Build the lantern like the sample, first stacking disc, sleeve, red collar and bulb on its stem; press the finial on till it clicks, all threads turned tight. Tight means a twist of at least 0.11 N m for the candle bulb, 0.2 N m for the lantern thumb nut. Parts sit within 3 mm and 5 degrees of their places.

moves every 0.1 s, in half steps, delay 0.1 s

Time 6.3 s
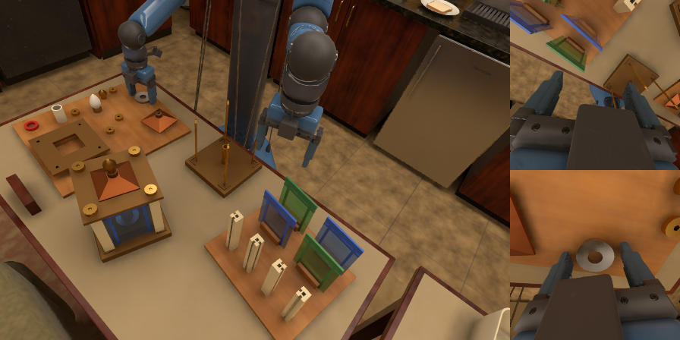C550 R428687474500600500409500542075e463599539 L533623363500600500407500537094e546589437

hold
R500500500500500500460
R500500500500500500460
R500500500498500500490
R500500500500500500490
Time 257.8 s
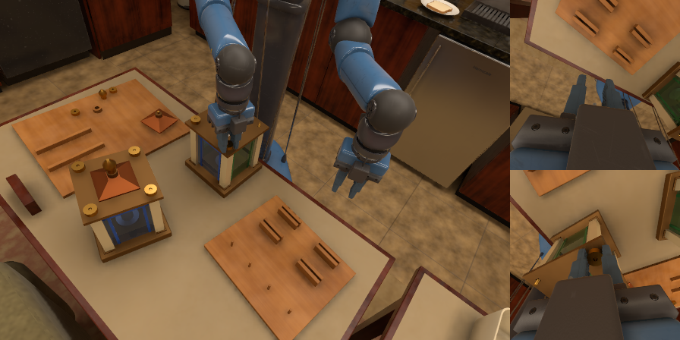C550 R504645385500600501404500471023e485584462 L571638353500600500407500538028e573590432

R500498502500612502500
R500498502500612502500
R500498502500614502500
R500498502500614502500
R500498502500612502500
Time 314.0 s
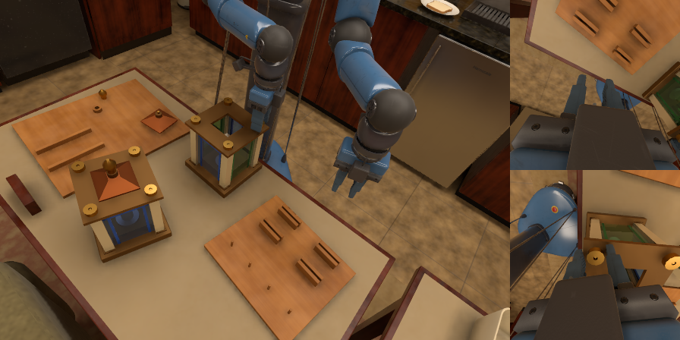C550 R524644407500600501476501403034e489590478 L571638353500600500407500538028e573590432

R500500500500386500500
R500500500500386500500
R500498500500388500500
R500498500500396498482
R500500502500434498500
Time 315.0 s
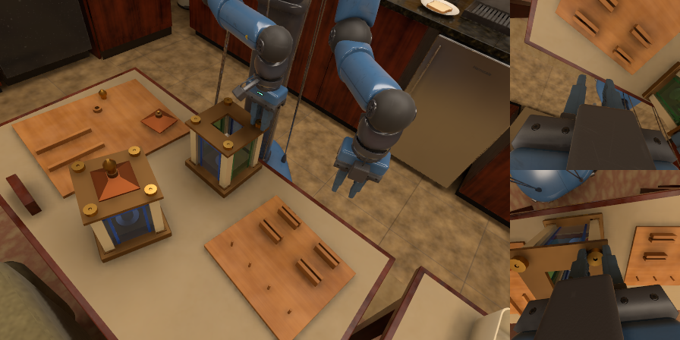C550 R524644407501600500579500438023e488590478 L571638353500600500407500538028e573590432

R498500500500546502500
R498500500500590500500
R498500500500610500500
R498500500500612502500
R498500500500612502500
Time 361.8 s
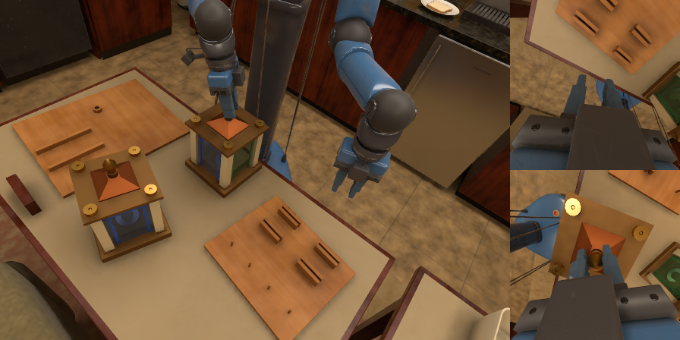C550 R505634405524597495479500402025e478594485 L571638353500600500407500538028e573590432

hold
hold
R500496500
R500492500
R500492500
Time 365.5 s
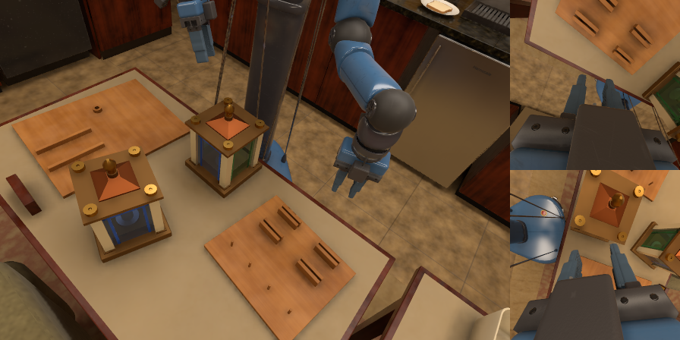C550 R487613430527592470478476405046e475596519 L571638353500600500407500538028e573590432

hold
hold
hold
hold
hold
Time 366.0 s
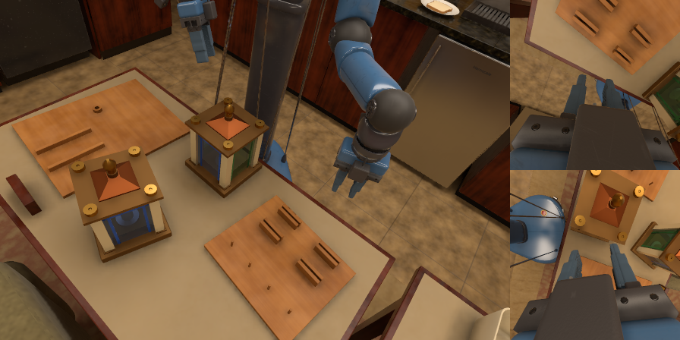C550 R487613430527592470478476405046e475596519 L571638353500600500407500538028e573590432

done
